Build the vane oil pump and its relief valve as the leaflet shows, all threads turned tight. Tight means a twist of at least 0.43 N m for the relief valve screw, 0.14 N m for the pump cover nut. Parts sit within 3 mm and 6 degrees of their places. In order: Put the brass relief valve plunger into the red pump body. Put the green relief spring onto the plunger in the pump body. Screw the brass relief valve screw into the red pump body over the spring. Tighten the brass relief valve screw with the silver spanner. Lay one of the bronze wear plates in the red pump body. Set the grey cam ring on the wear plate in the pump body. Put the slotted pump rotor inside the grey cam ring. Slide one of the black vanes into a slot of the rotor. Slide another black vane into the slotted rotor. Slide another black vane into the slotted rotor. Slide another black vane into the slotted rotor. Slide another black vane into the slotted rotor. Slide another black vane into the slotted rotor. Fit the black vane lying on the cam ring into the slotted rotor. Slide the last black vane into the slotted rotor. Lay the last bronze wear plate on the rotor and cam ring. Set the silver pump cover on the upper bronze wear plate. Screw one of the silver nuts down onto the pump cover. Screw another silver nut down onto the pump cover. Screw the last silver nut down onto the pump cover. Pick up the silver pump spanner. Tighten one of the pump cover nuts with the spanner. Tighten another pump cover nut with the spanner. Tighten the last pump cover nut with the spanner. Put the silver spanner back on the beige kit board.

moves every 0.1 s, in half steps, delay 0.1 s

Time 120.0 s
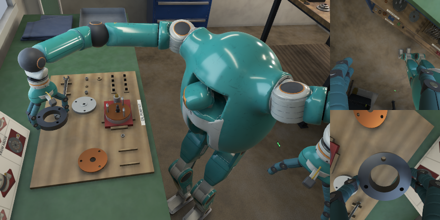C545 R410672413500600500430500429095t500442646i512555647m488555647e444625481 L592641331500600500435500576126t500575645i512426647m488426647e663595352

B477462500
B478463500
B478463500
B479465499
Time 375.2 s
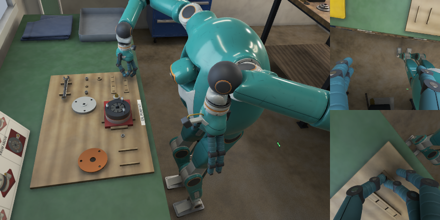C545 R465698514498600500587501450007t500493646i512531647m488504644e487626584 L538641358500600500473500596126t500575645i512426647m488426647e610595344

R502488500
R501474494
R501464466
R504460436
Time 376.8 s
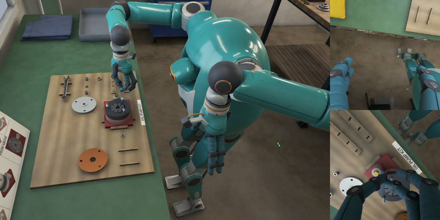C545 R469675455499600500586501449007t500493646i512531647m488504645e460627528 L538641357500600500473500596126t500575645i512426647m488426647e610595344

R501500496
hold
hold
hold
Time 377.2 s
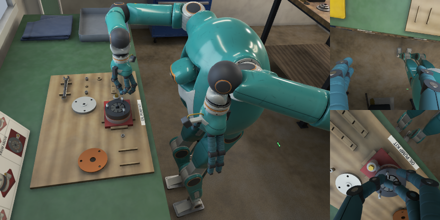C545 R469675454499600499585501448007t500493646i512531647m488504645e460627527 L538641358500600500473500596126t500575645i512426647m488426647e610595344

R498500498502484500500
R499500494502468500500
R500500490502460500500
R498500490500460500500
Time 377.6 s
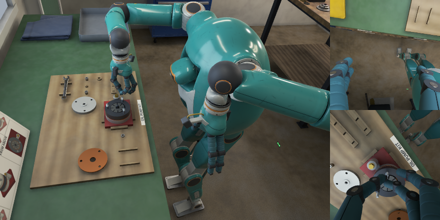C545 R468675453499600500592501461007t500493646i512531647m488504645e460627525 L538641358500600500473500596126t500575645i512426647m488426647e610595344

R498500490500460502500
R500500490500462502500
R500500490502462500500
R498500490502462500500
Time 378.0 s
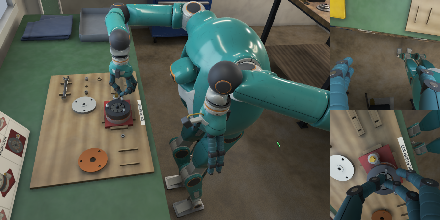C545 R468675451498600500599502490007t500493646i512531647m488504645e460627523 L538641358500600500473500596126t500575645i512426647m488426647e610595344

R498500490502462502500
R499502492500462502500
R499510494500470500500
R501520496500480500500
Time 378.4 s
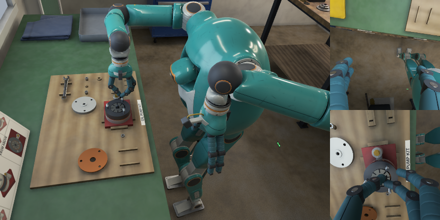C545 R468676449497600500598503518007t500493646i512531647m488504645e460627521 L538641357500600500473500596126t500575645i512426647m488426647e610595344

R500530498500490500500
R500532498
R500522500
R500510500
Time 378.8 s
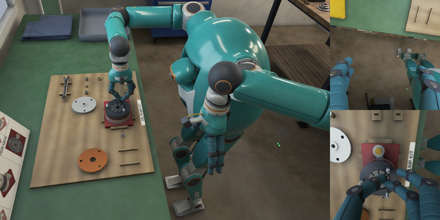C545 R468682448497600500597503524007t500493646i512531647m488504645e460631522 L538641358500600500473500596126t500575645i512426647m488426647e610595344

hold
hold
R500506500502500502500
R500510500503500505500
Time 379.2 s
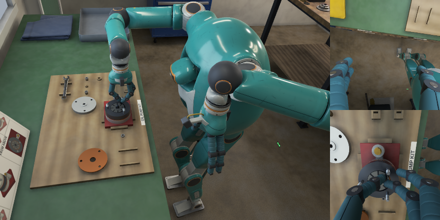C545 R468683448496600501597503524007t500493646i512531647m488504645e460631521 L538641358500600500473500596126t500575645i512426647m488426647e610595344

R500510498e499494494
R500506498502500502500
R500506500
R500506500
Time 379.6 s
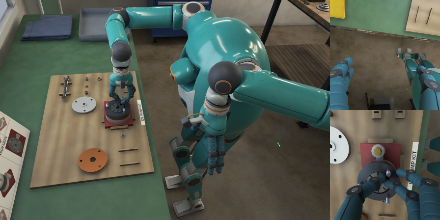C545 R468684448494600502597505524007t500493646i512531647m488504645e460630520 L538641357500600500473500596126t500575645i512426647m488426647e610595344

hold
hold
hold
Rt500489500m500514503
Rt500487499m500516504
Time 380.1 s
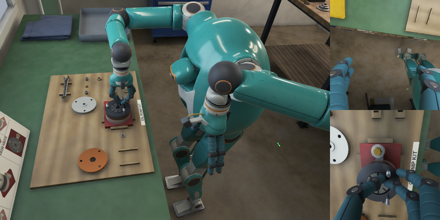C545 R468685448495600502597505524007t500493646i512531647m488504645e460630520 L538641357500600500473500596126t500575645i512426647m488426647e610595344

Rt500489498m500517504
Rt500495499m500507501
Rt500501500m500498499
Rt500503501m500492498
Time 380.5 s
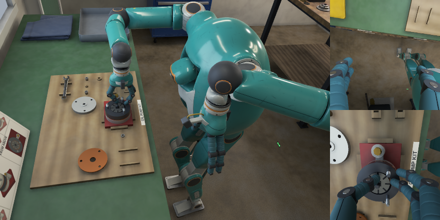C545 R468685448495600502597505524026t500481645i512531647m488519648e460630520 L538641357500600500473500596126t500575645i512426647m488426647e610595344

hold
hold
hold
R500476500
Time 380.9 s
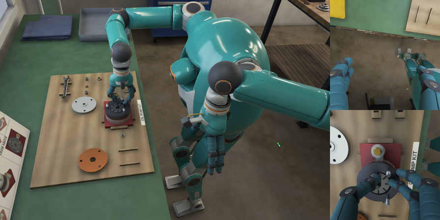C545 R468685448495600502597505524020t500484645i512531647m488512646e460630520 L538641357500600500473500596126t500575645i512426647m488426647e610595344

R500452500
R500438500
R502444500
R502466500
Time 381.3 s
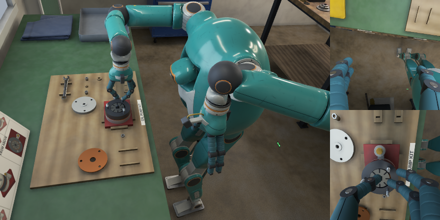C545 R468675448494600502597505524019t500484645i512531647m488511646e460624520 L538641357500600500473500596126t500575645i512426647m488426647e610595344

R500490500
hold
hold
B500500501
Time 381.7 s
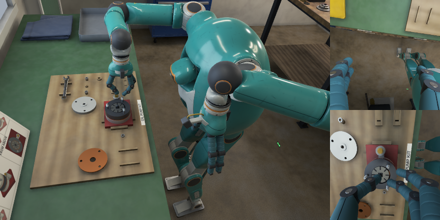C545 R468672448495600502597505524019t500484645i512531647m488511646e460624520 L538641358500600500473500596126t500575645i512426647m488426647e610595344

B501505507
B502513517
B503521528
B504527536
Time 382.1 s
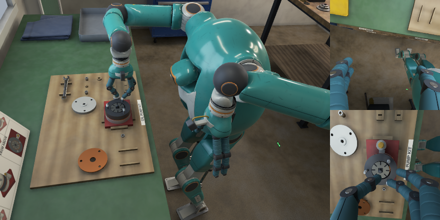C545 R469672439495600502596505529019t500484645i512531647m488511646e458624510 L544641352500600500469500595126t500575645i512426647m488426647e617595341

B504529539
B504527537
B503521530
B502513519
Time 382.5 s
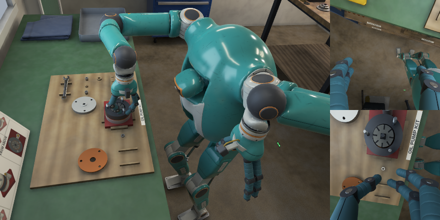C545 R475672417494600502592505539019t500484645i512531647m488511646e456624487 L559641338499600500458500591126t500575645i512426647m488426647e632595336

hold
hold
hold
hold
